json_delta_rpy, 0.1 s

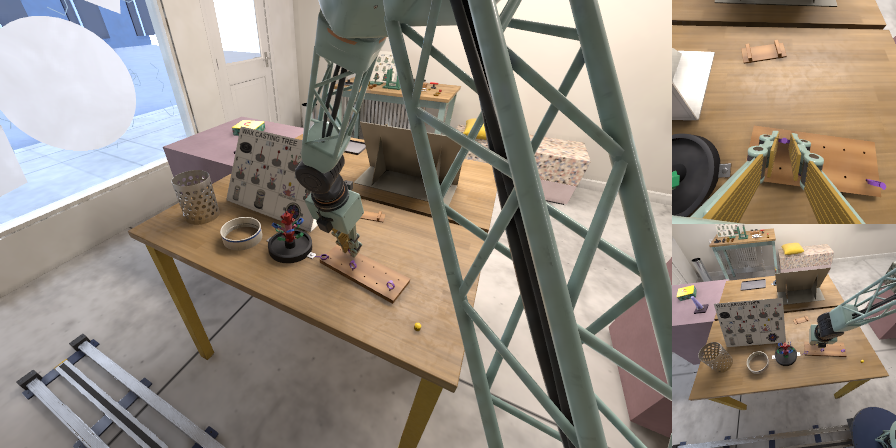R 759 181 53, 30 -22 -93, -60 -80 0, 21. Base. Camera 67 212 651, 80 1 -59, 2 -100 0

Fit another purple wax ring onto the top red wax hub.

{"arm": {"position": {"x": 0.1, "y": 0.1, "z": 6.7}, "grip": 0.00}}
